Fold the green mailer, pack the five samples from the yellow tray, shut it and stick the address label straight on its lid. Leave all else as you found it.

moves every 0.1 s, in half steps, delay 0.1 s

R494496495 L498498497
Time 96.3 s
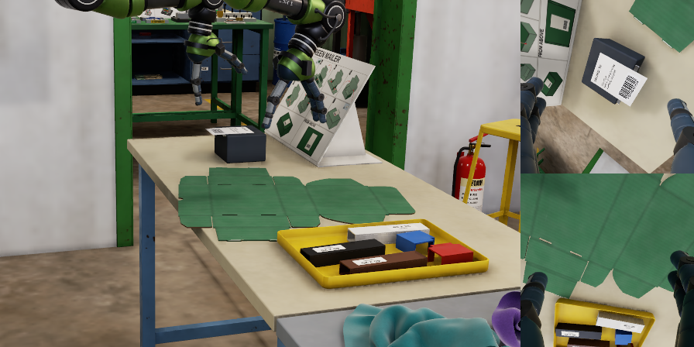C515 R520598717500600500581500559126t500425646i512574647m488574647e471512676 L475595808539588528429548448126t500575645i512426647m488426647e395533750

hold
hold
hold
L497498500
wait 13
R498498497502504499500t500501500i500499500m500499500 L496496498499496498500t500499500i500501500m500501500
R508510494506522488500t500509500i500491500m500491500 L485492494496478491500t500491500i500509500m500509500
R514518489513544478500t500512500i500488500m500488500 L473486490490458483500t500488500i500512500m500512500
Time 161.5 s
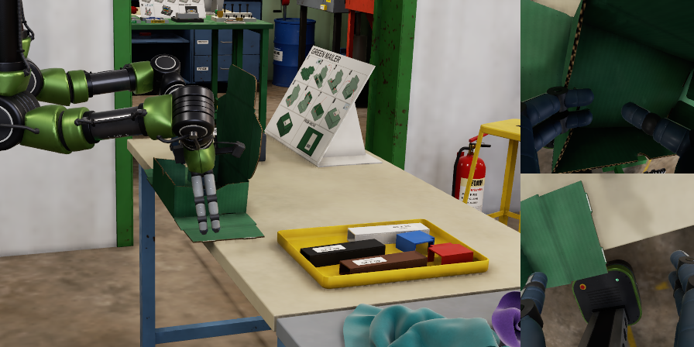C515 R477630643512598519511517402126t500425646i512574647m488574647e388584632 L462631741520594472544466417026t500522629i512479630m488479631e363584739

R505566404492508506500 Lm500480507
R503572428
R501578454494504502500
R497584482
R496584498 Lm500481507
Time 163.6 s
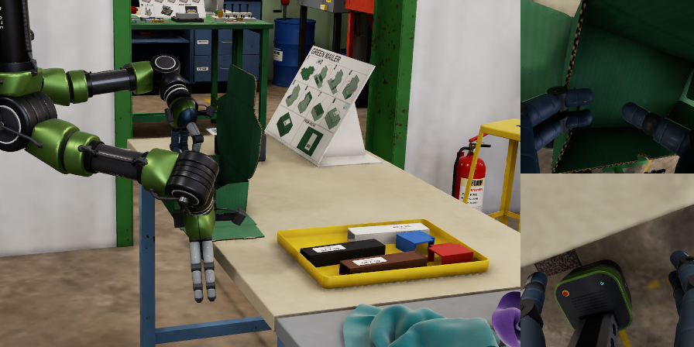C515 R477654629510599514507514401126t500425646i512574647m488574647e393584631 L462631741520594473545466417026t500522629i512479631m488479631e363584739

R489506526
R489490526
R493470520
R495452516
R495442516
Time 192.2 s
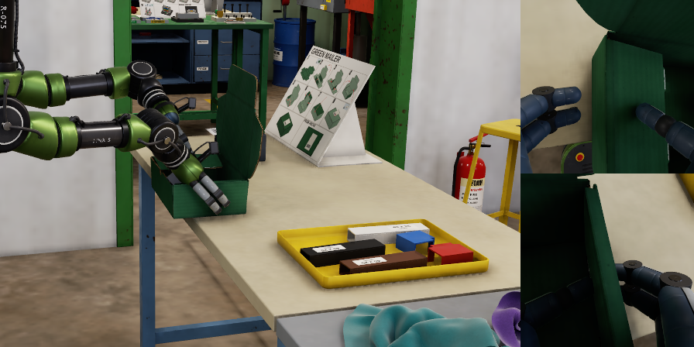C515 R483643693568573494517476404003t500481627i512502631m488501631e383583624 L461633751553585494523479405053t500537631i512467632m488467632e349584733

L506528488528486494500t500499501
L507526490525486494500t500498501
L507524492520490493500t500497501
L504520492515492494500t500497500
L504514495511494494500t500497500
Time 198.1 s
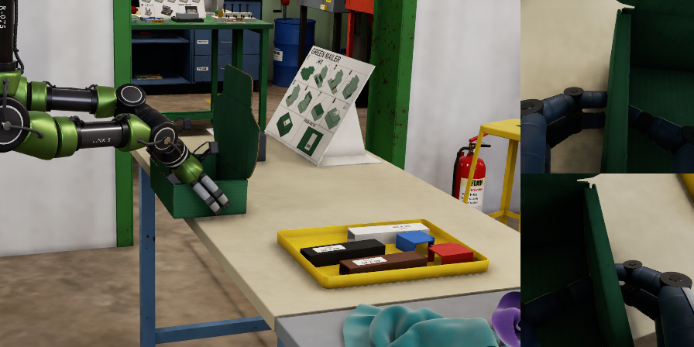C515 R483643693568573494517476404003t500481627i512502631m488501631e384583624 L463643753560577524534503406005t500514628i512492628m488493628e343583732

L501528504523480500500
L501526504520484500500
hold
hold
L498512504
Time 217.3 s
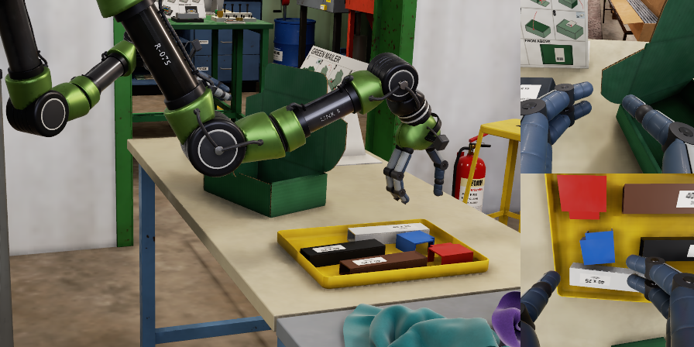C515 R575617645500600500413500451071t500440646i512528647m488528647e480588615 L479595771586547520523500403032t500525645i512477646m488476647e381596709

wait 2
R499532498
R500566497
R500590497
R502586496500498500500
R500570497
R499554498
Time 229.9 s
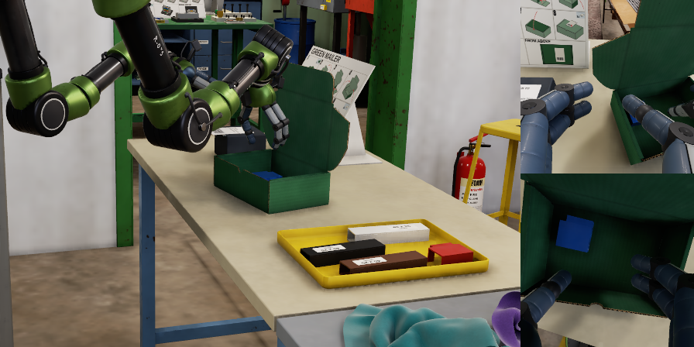C515 R507613731532593518577486438061t500455645i512533647m488533646e459590639 L478595771586547520523500403032t500525645i512477646m488476647e381596709

R534488425502452436500t500503500i500497500m500497500
R534488422498452437500t500503500i500501500m500501500
R535486419491452437500t500505500i500501500m500501500
R535486416486452438500t500505500i500501500m500501500
R538484417480450440500t500503500i500498500m500498500
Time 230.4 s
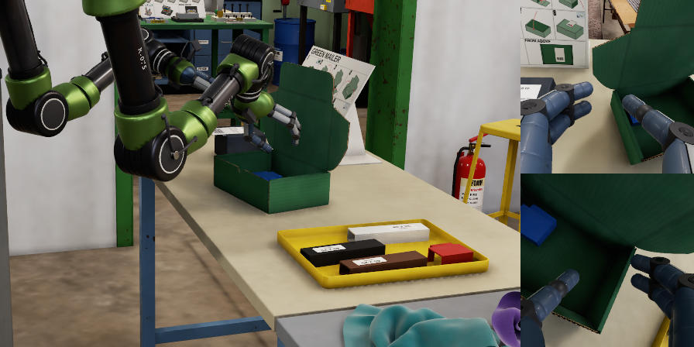C515 R514611716559573535580451465055t500462645i512533647m488533646e451596625 L479595771586547520523499403032t500525645i512477646m488476647e381596709

R539484416474450442500t500506499i500494499m500494499
R541484414469452446500t500501500i500501500m500501500
R541484412463452448500i500502500m500502500
R543484410460452450500
R544484412455452454500
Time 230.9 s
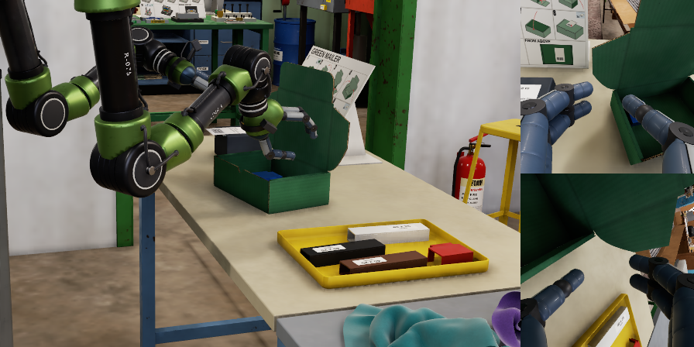C515 R524606696571551549553416510050t500466645i512533646m488533646e443599610 L479595771586547520523500403032t500525645i512477646m488476647e381596709

R549488416450454460500
R556496421445456463500
R565506429441456471500
R573514438437456479500
R578520444436456488500
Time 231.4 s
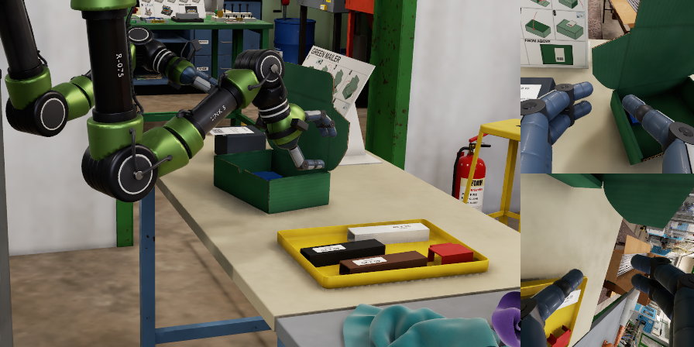C515 R536606679566552555517419556051t500465645i512533646m488533646e444599609 L478595771586547520523500403032t500525645i512477646m488476647e381596709

R579524449434456495500
R577526450434456502500
R577524453434456509500
R575522454435458516500
R572520456435458523500
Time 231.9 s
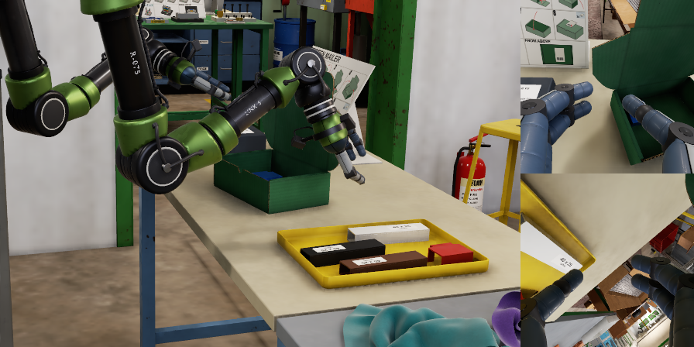C515 R553612668548576543490456589051t500465645i512533646m488533646e460595618 L479595771586547520523500403032t500525645i512477646m488476647e381596709

R569520459437460529500
R562518463441464531500
R541510474460476523500
R518502487
hold
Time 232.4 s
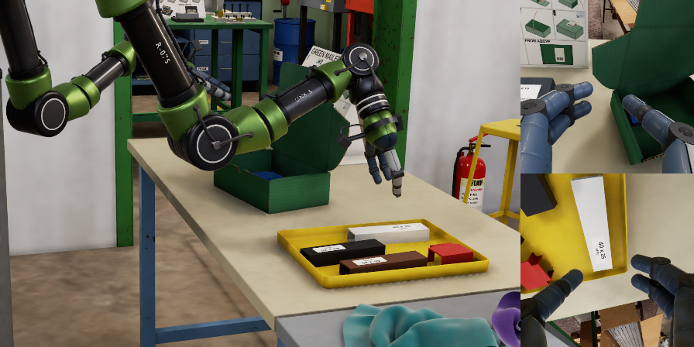C515 R566616659523596516471491595051t500465645i512533646m488533646e477588626 L479595771586547520523500403032t500525645i512477646m488476647e381596709

hold
R499498498500500500500
hold
hold
hold
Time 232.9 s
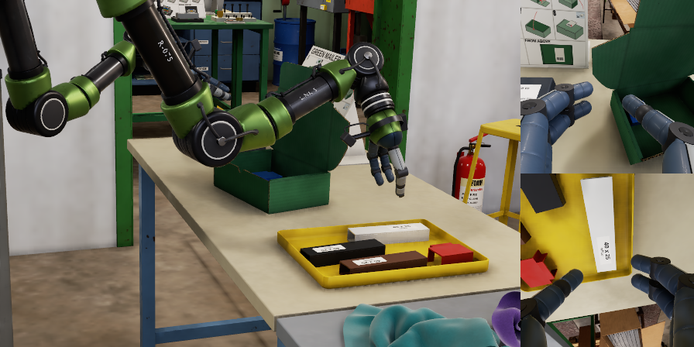C515 R566616659522596515470492595051t500465645i512533646m488533646e477587627 L478595771586547520523500403032t500525645i512477646m488476647e381596709

L499498498
hold
R496500501
hold
hold
hold
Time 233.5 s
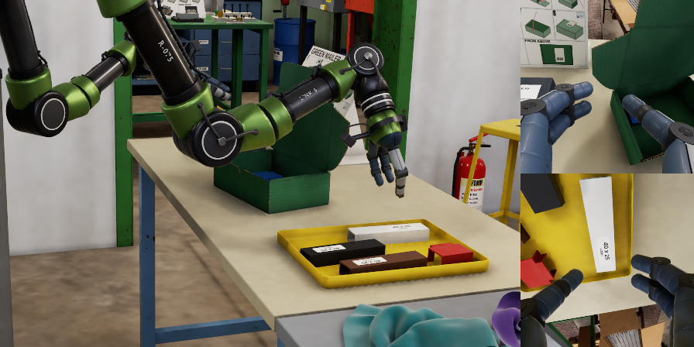C515 R566617659522596515470492595051t500465645i512533646m488533646e477587627 L479595771586547520523500403032t500525645i512477646m488476647e381596709

R498536497
R496572498
R495596496
R495594496
R495578496
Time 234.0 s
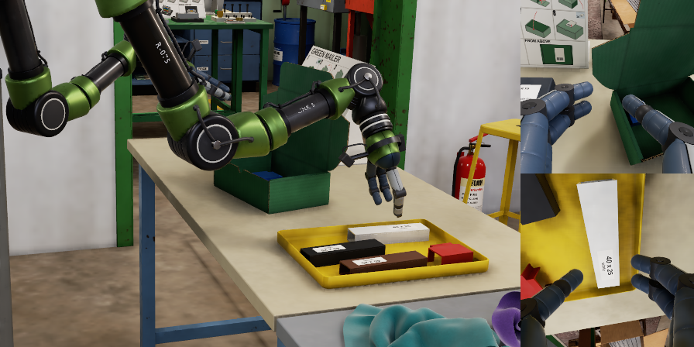C515 R566631659522596515470492595051t500465645i512533646m488533646e474589625 L479595771586547520523500403032t500525645i512477646m488476647e381596709

R496560498
R497542500
R497530500
R499516498
R499506498
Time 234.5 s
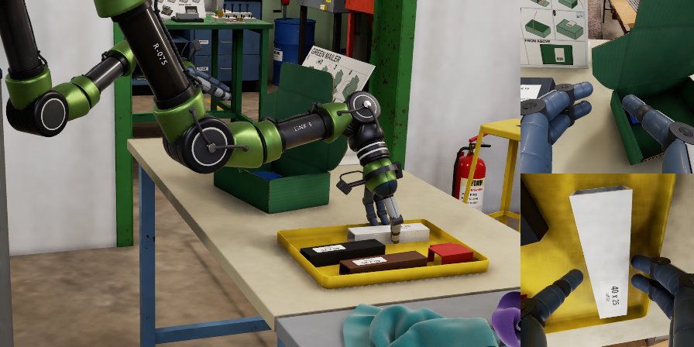C515 R566640659522596515470492595051t500465645i512533646m488533646e473590624 L479595771586547520523500403032t500525645i512477646m488476647e381596709

hold
hold
Rt500504500i500496500m500496500
Rt500505500
Rt500505500i500495500m500496500
Rt500505500i500495500m500496500
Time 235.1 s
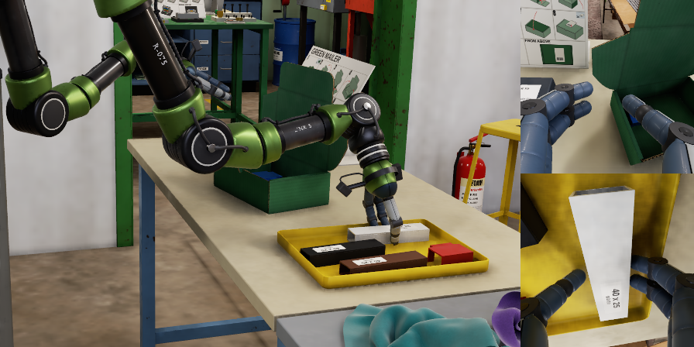C515 R566641659522596515470492595044t500469645i512530646m488530646e473590624 L479595771586547520523500403032t500525645i512477646m488476647e381596709

Rt500505500i500495500m500496500
Rt500505500i500496500m500496500
Rt500501500i500500501m500501500
Rt500504499i500497500m500497500
Rt500508497i500493498m500494498
Rt500511496i500491497m500491498
Rt500510497
Rt500511498i500491498
hold
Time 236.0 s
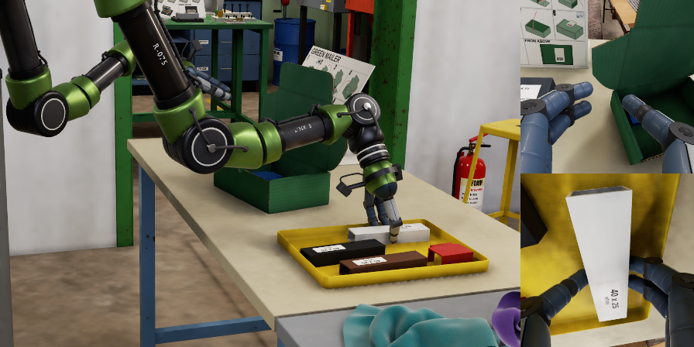C515 R566641659522596515470492595036t500474645i512526646m488527646e473590624 L479595771586547520523500403032t500525645i512477646m488476647e381596709

hold
hold
R499482498
R499462498
R499436498
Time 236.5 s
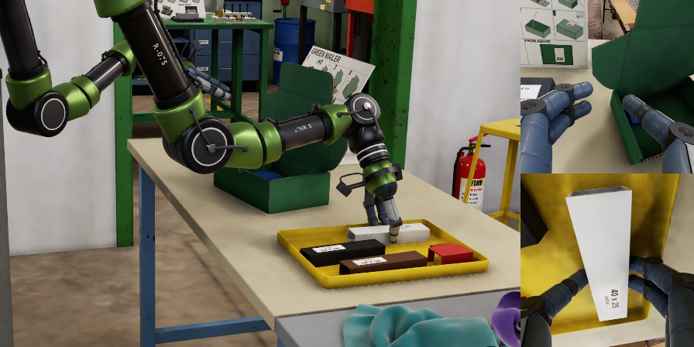C515 R566640659522596515470492595036t500474645i512526647m488527646e473590624 L479595771586547520523500403032t500525645i512477646m488476647e381596709

R497418500
R495408504500496500500
R490408507500488500500
R482422513500478500500
R476440518500466500500
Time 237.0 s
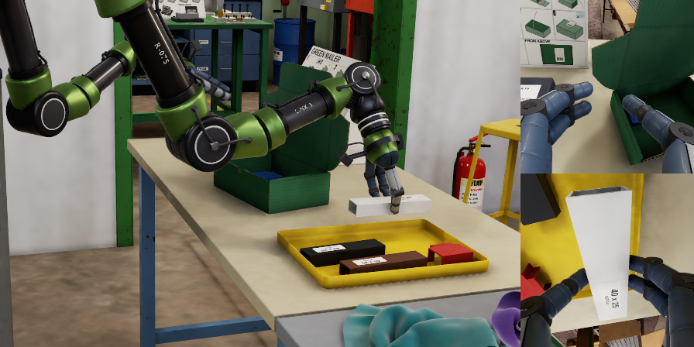C515 R565622660522596516467492594036t500474645i512526647m488527646e474589625 L479595771586547520523500403032t500525645i512477646m488476647e381596709

R466464525500454500500
R462480529500446500500
R458490531500442500500
R458494534500442500500
R456494535502440499500
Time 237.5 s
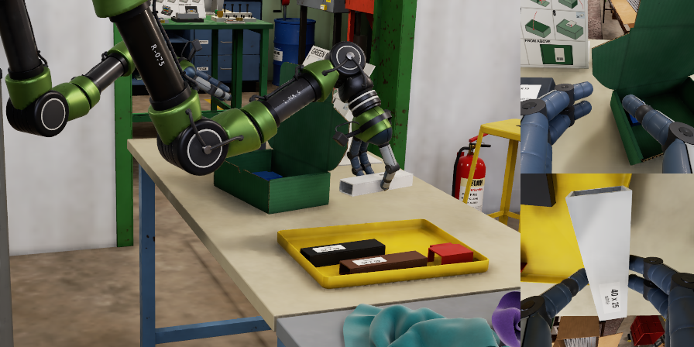C515 R557615666514596523435492575036t500474645i512526647m488527646e469592624 L479595771586547520523500403032t500525645i512477646m488476647e381596709

R456494535502440499500
R456494535503440500500
R458494534501440502500
R458494534500440500500
R456494535500440500500
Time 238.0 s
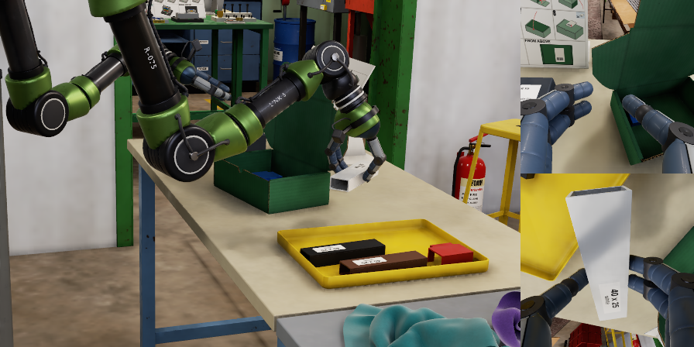C515 R548615674502596527408491539036t500474645i512526647m488527646e464594622 L479595771586547520523500403032t500525645i512477646m488476647e381596709

R456492535502440499500
R456492535503442500500
R456494541503444500500
R454496549500450500500
R451498562500456500500
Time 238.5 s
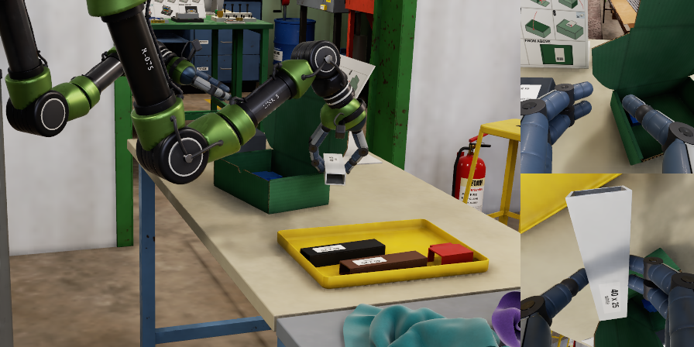C515 R539614681491596526400491499036t500474645i512526647m488527646e462594621 L479595771586547520523500403032t500525645i512477646m488476647e381596709

R447500572500464500500
R443502585503472500500
R441504591503476500500
R441504594501478502500
R440504597500480500500
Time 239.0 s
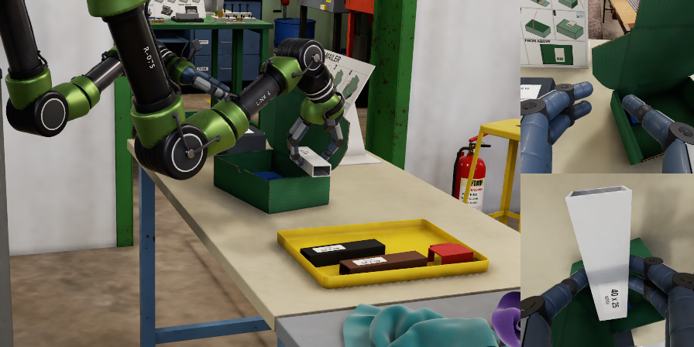C515 R526614700485596522405492470036t500474645i512526647m488527646e461593628 L479595771586547520523500403032t500525645i512477646m488476647e381596709

R440506597500480500500
R440506597502480499500
R441506594503480500500
R441504594503480500500
R441504594501480502500
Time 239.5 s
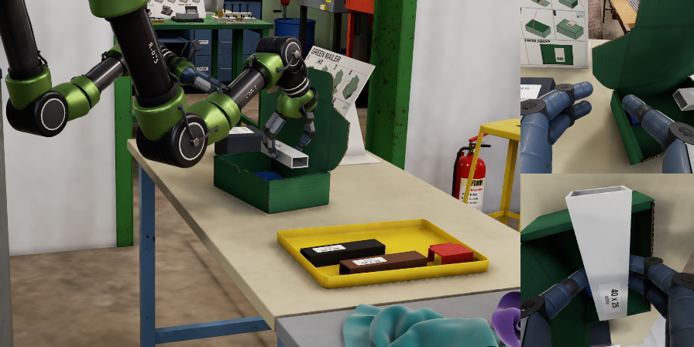C515 R514616720482596519410492457036t500474645i512526647m488527646e461591636 L479595771586547520523500403032t500525645i512477646m488476647e381596709

R444502592500480500500
R459502563500486500500
R480500530
hold
R500496497503500500500
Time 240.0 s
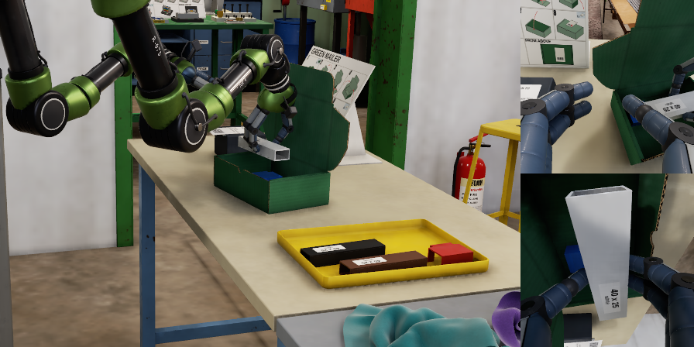C515 R504617736479596517416491447036t500474645i512526647m488527646e461587645 L479595771586547520523499403032t500525645i512477646m488476647e381596709

hold
R498502497501500502500
R494524495494500512500
R488548491487500522500
R486564488484502525500
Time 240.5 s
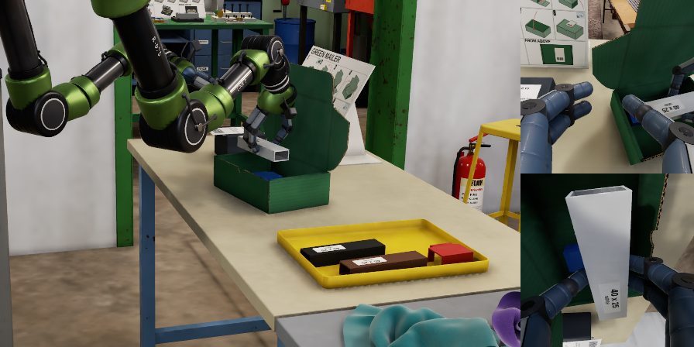C515 R504618736477596517416489447036t500474645i512526647m488527646e461587645 L479595771586547520523500403032t500525645i512477646m488476647e381596709

R486570488485502524500
R487570490
R490564493
R492552493
R496540495500500500500
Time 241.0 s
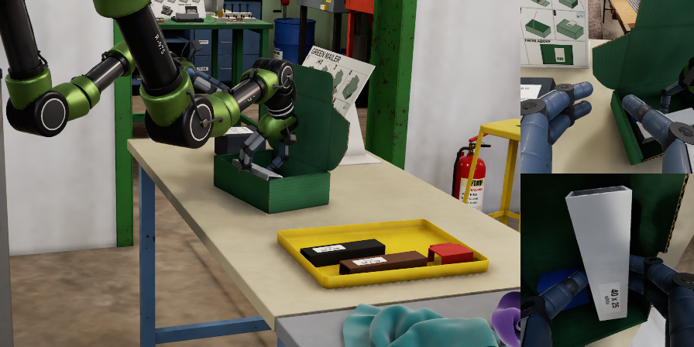C515 R501633734463593508419472449036t500474645i512526647m488527646e463585647 L479595771586547520523500403032t500525645i512477646m488476647e381596709

R499530496
R500526497
R499516498
hold
hold
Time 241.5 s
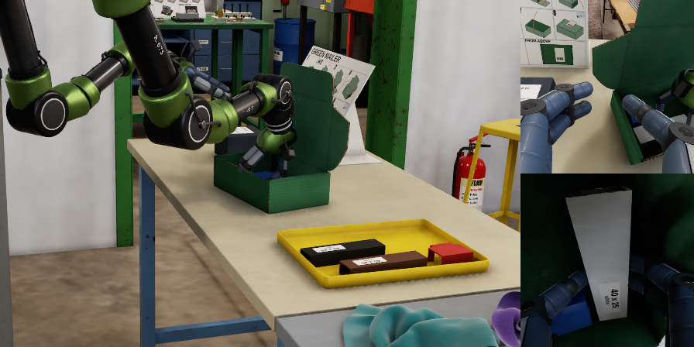C515 R500640734463593508419472449036t500474645i512526647m488527646e463586646 L479595771586547520523499403032t500525645i512477646m488476647e381596709

Rt500507498i500492498m500493499
Rt500502500i500497500m500498500
Rt500499500i500501500m500501500
Rt500498500i500502500m500502500
Rt500497500i500503500m500503500
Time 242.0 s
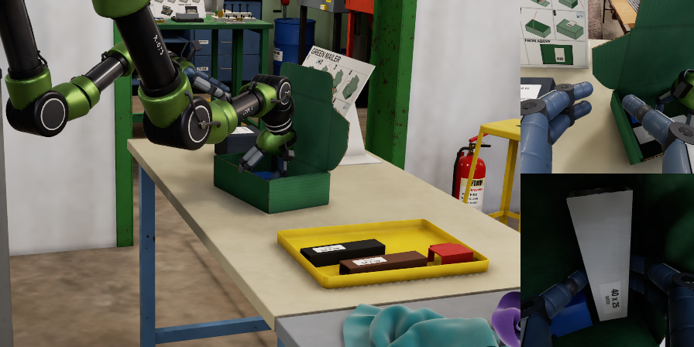C515 R500641734464593508419472449038t500473646i512528647m488529647e462586646 L479595771586547520523500403032t500525645i512477646m488476647e381596709

Rt500495500i500504500m500504500
R500500497t500493500i500504500m500504500
Rt500492501i500505500m500502500
Rt500492501m500502500
Rt500492501i500505500
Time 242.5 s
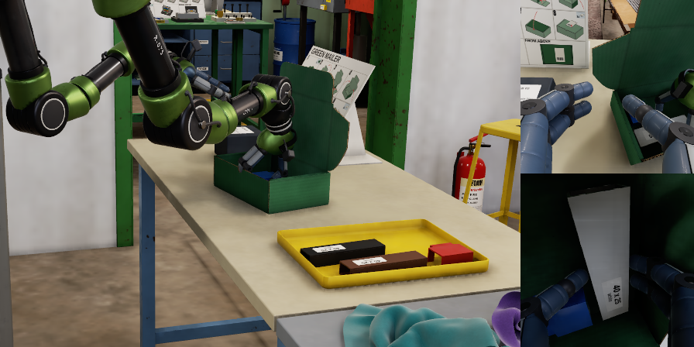C515 R500641734464593508419472449044t500470645i512530647m488532647e462586646 L479595771586547520523500403032t500525645i512477646m488476647e381596709

Rt500492501m500502500
Rt500492501i500506500
hold
Rt500492501m500502500
R498500497i500506500
R499488498t500492501i500507500
R499472498
R502452499500500497500i500506499m500499500
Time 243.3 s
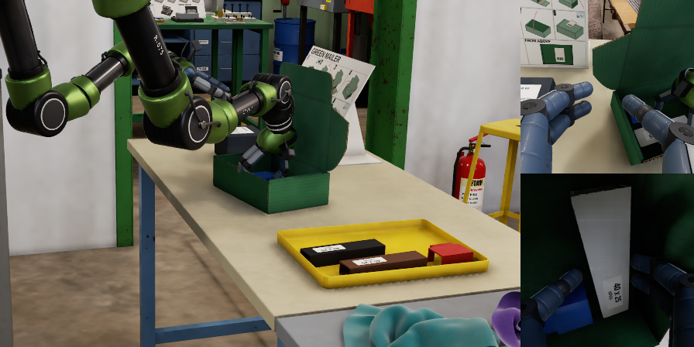C515 R501639734464593508419472449055t500462646i512534647m488534647e462586646 L479595771586547520523499403032t500525645i512477646m488476647e381596709

R503436500504500492500t500503500i500502500m500498500
R504418499509500486500t500506500i500499500
R506408495513502480500t500506499i500496500
R513408480516506478500i500495500
R524422462514514479500
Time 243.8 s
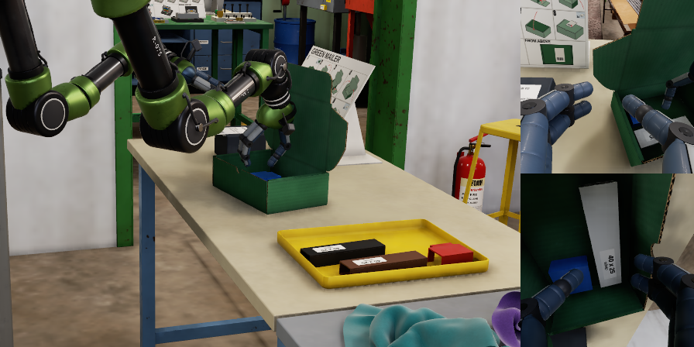C515 R502622734474595515415485449050t500466645i512534646m488533647e460588643 L478595771586547520523499403032t500525645i512477646m488476647e381596709

R536448431514526485500
R548468407512534489500
R555482389512540493500
R558488384511544494500
R557492383509546496500
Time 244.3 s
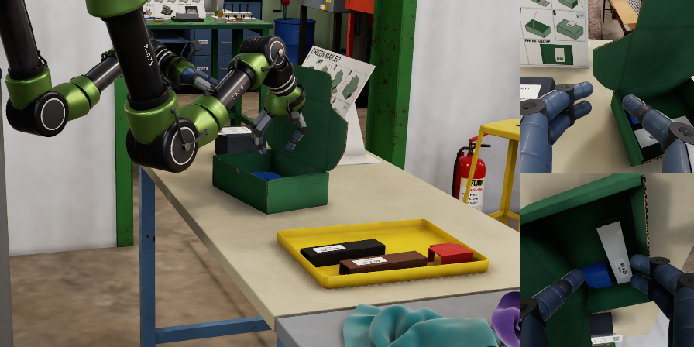C515 R512614717487595528405497467049t500467645i512533646m488533647e457593632 L479595771586547520523499403032t500525645i512477646m488476647e381596709

R558492384508546497500
R559494386508546497500
R563494388506548498500
R569496391505548496500
R574498395503548498500
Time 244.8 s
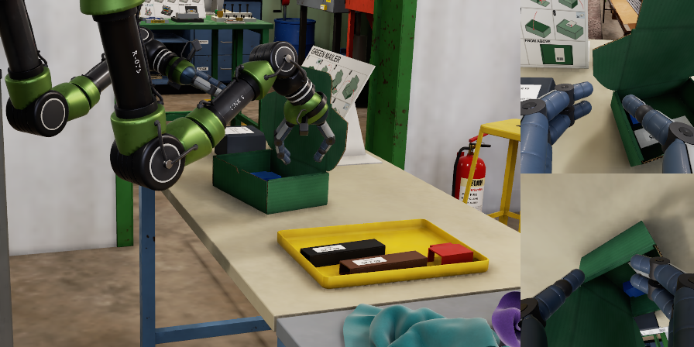C515 R526613693501593536400500503049t500467645i512533646m488533647e452597619 L479595771586547520523500403032t500525645i512477646m488476647e381596709

R579500399503548498500
R580502400503550500500
R584504405502550499500
R588504407502548499500
R590506410500548500500
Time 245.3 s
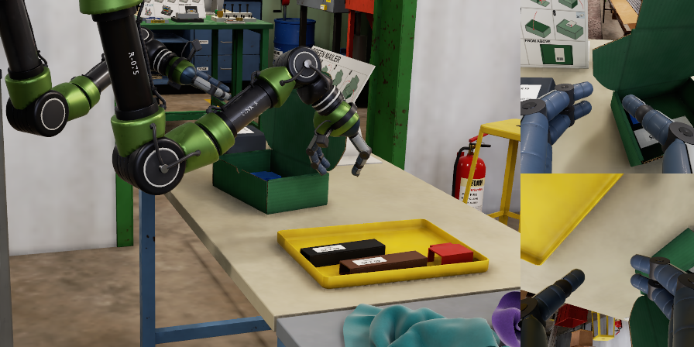C515 R546613669516592536409500542049t500467645i512533646m488533647e454597614 L479595771586547520523500403032t500525645i512477646m488476647e381596709

R592506409500546500500
R591504412500546500500
R591504412500544500500
R591504412498544501500
R591506412497544500500
